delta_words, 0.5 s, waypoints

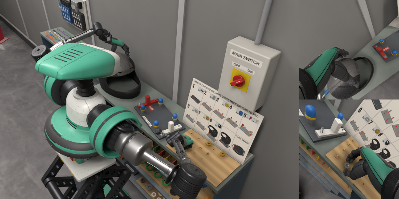R 161 1069 918, 2 100 3, 56 -3 83, 29, tips 15 25 124, 24 69 126, 7 69 125, -10 40 66, -21 39 59. L -185 783 1400, -1 100 0, -86 -1 -51, 96, tips 15 12 123, 21 -106 124, 4 -106 125, -13 -107 122, -28 -104 102. Base. Camera 1095, 0 62 78, 100 0 0

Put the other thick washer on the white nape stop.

R down 3 tipaway 0 close 22t501506500i500492500m500492500r500500500l500500500 L right 1 tipaway 0 B500500500
